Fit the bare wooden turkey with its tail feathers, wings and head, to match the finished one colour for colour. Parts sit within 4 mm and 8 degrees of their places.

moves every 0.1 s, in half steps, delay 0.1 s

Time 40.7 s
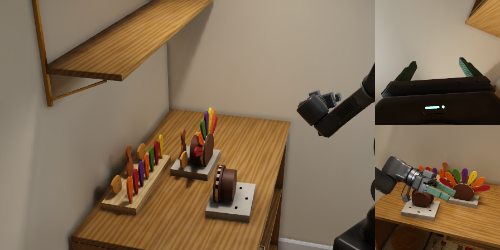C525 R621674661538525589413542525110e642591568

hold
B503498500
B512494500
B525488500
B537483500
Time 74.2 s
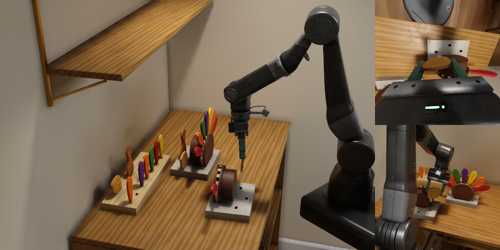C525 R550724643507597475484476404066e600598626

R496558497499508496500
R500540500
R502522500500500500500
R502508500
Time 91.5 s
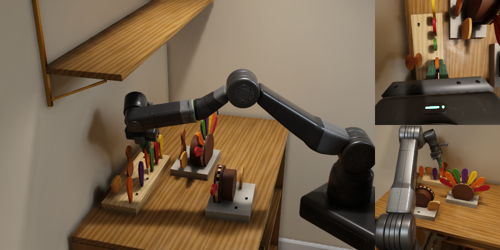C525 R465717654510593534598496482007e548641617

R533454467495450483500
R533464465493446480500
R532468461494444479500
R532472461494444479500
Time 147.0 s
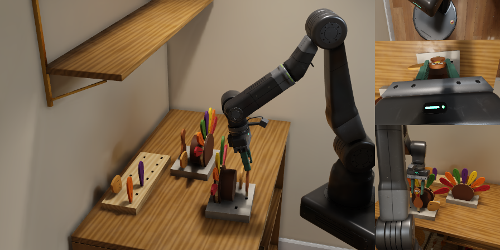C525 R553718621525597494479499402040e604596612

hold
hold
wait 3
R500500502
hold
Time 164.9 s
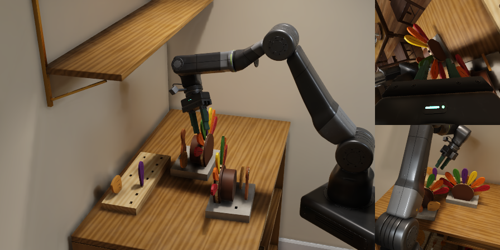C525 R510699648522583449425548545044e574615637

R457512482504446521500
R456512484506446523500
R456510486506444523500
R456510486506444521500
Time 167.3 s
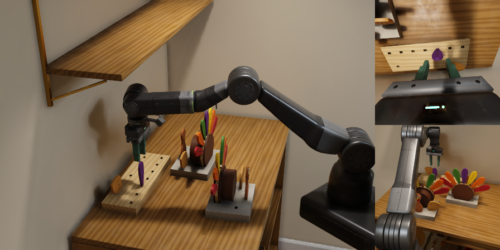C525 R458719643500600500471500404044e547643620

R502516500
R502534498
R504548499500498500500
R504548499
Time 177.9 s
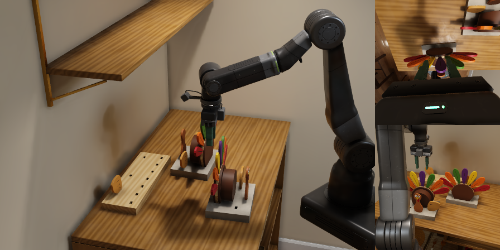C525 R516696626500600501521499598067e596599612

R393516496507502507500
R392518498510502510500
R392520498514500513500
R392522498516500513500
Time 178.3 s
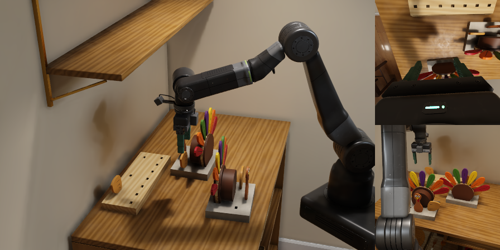C525 R492700625496600506522495597083e578609610

R392524498517500515500
R392526500517500515500
R394530501517500515500
R396532503517502515500
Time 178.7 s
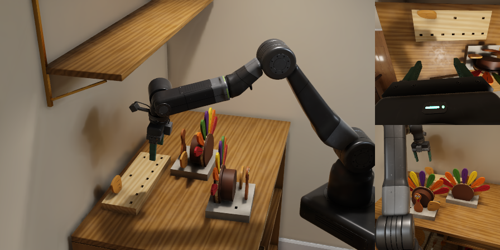C525 R469705625487597518523485596083e562623606

R398536503517502515500
R400540504517500515500
R407546505516500513500
R421550508514500513500
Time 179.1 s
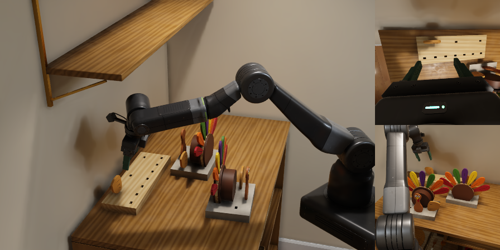C525 R446714626478593530526476593083e548642603

R445550510
R467546512505500505500
R486538512
R499530508
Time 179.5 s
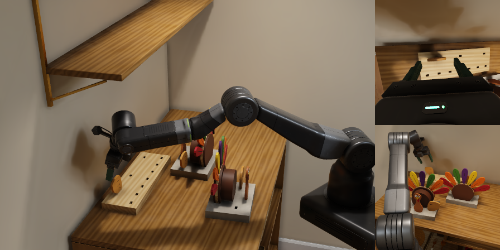C525 R435725628474590536528471592083e541655603

R503514505
hold
hold
R504498499
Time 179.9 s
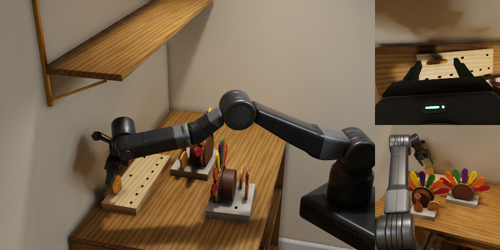C525 R435728629474590536528471592083e541656603

hold
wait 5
R504496499
hold
hold
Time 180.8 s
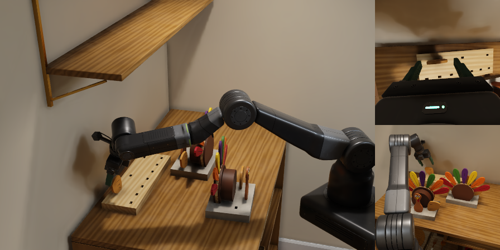C525 R436728629474590536528472592083e541655603

R502498500
R504506503
R505522507
R508536510502498502500
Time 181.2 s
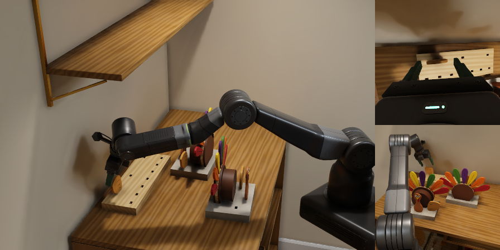C525 R436732630473590536528471592083e541656603

R508546514
R508544514
R506540513
R505524507
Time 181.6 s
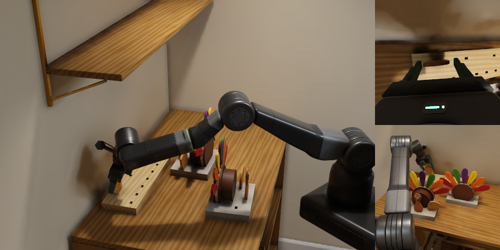C525 R437741632473589536527471592083e540658605

R504510503
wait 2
R502496500500500500460
R502496500500500500460
R504498499500500500460
R504498499
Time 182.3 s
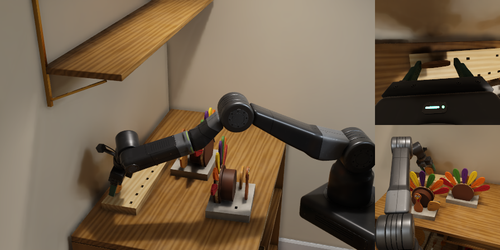C525 R437742632473589536527471592079e539658605

R502496498500500500460
R502498500500500500490
R502498500500500500490
R504496501500500500490
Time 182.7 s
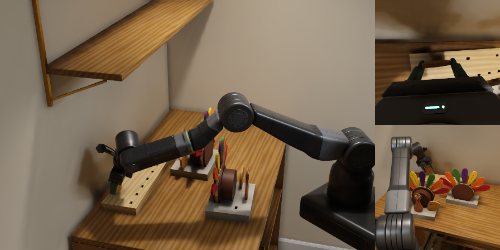C525 R437742632473589536527471592066e539658605

hold
hold
R502498500
hold
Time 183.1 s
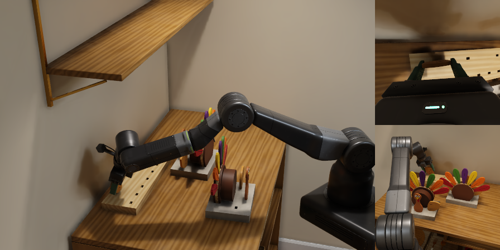C525 R437742632473589536527471592066e539658605

hold
hold
R502486498
R502472498
R502454498
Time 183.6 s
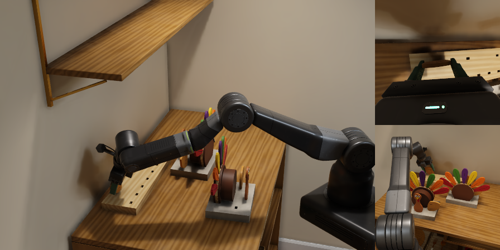C525 R437740632473589536527471592066e540657605

R507442497
R522426492
R539418485500500502500
R559416478
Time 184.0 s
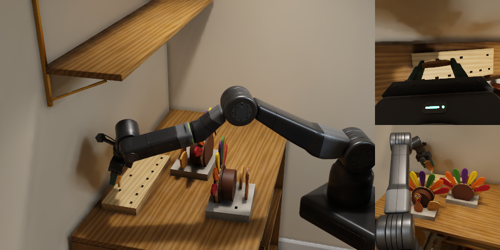C525 R441725631472589536527471592066e545646604

R572420473500500502500
R579426468
R584432465500498502500
R586438463
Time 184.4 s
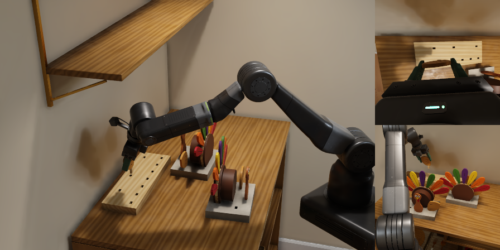C525 R454711625471589536527472592066e560625602

R589440462500498502500
R589442460
R591446460
R593450460498498502500
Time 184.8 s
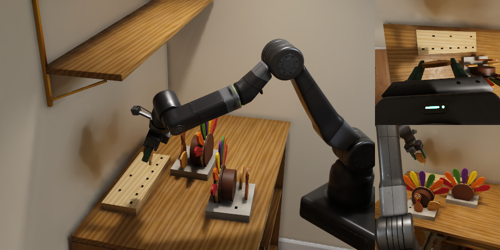C525 R475697616469588535526472592066e579610600

R595452461
R597456461
R599462461
R600470464500498498500
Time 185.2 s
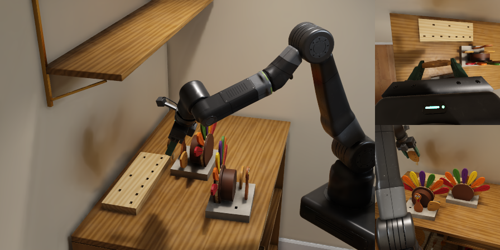C525 R493689608467588534525474593066e598599600

R602476466
R606486467
R607500469498498498500
R604518477
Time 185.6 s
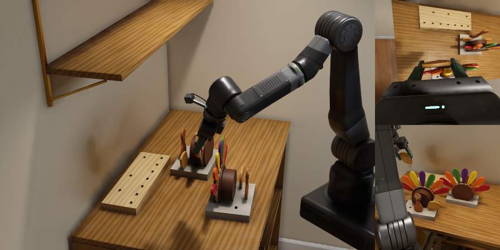C525 R516685601467588534524473593066e617593603

R599538484
R585560491498498498500
R571578503499498496500
R551594511
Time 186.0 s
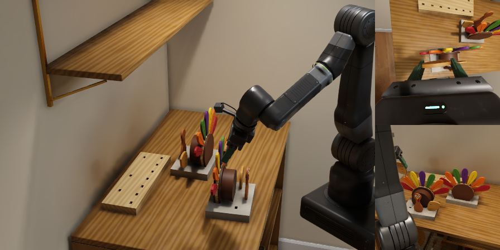C525 R535695597467589533522474594066e625592605

R531602518498500498500
R516604521498498498500
R506600523498498498500
R500588520
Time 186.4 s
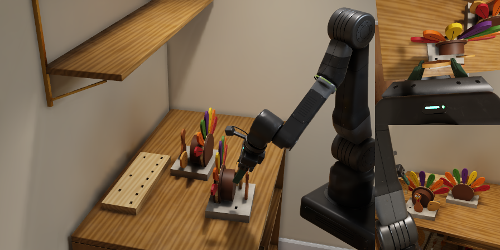C525 R541719602469590532521474594066e612595599

R497574514
R499558508
R501542504
R502522502
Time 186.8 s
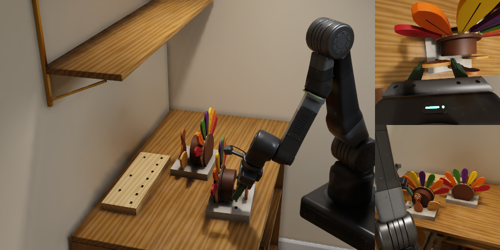C525 R541733604470590532521474594066e599600595

R502508502
hold
R500500500
hold
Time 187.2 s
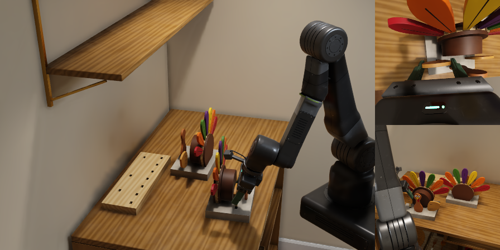C525 R541734604469590532521474594066e598600594

hold
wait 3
R499500504
hold
hold
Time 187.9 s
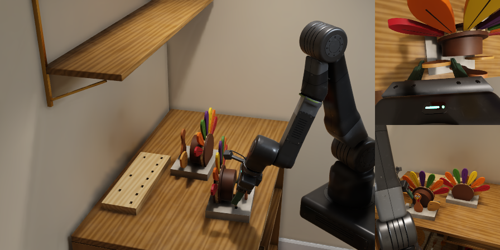C525 R540734604469590532521474594066e598600595

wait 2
R502502500
R502506500
R502510500
R502510502
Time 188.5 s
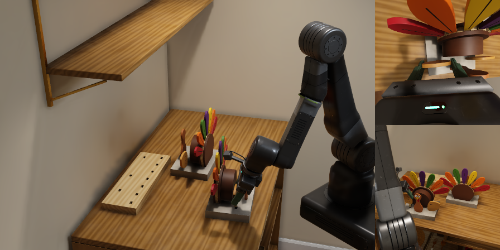C525 R541735604469590532521474594066e596601594

R502510502
R500510502
R500514502
R500512502
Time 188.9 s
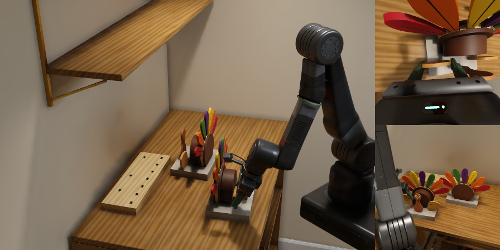C525 R541738604470590531521474594066e594602593

R502510502
R502510502
R502510502
R500510502
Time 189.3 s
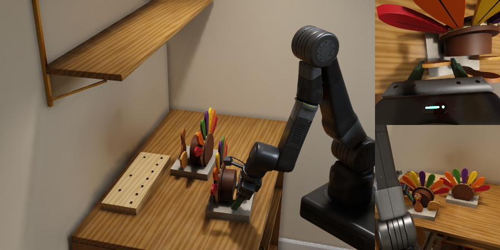C525 R541740604469590532521474594066e591604593

R502510502
R502506502
hold
hold
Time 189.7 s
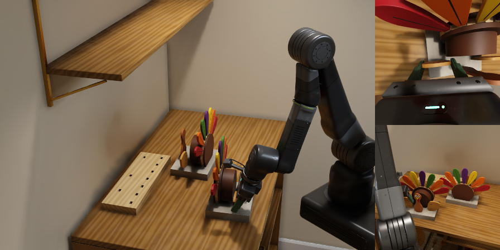C525 R541742604469590531521474594066e590605593

R500500502500500500516
hold
hold
hold
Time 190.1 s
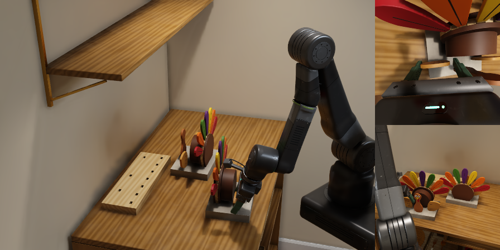C525 R540742604469590531521474594082e590605593

hold
hold
R505488497
R505472493
R508446489
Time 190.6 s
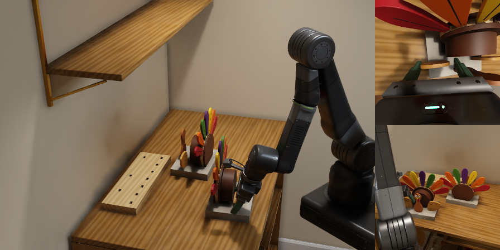C525 R541740603469590532521474594082e593603593

R514426488498500502500
R531414498490500500500
R547410511484502501500
R560414525481502503500
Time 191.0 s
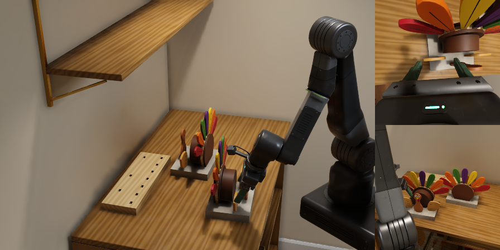C525 R545724602469591527521479596082e616594601

R569420535481500503500
R571430544482500501500
R571438546484500501500
R563450544486502501500
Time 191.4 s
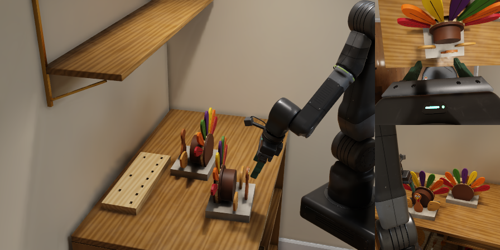C525 R560708609467593514521493597082e648591618

R552462538490502500500
R535474529
R523482520498500500500
R510492512
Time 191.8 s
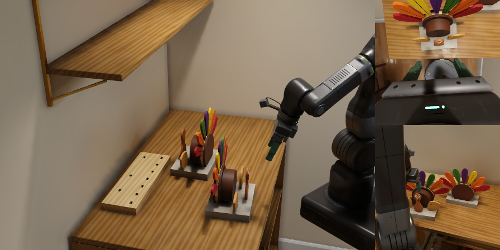C525 R570700616466594508522500598082e666594624

R503498507
R500500502
hold
hold
hold
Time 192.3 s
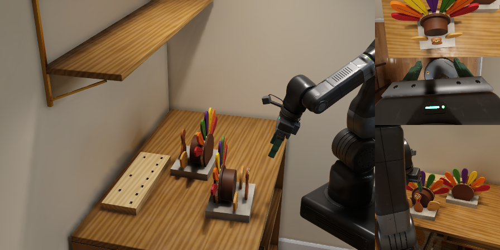C525 R571699617467594507522500598082e667594624

hold
R498500500
hold
hold
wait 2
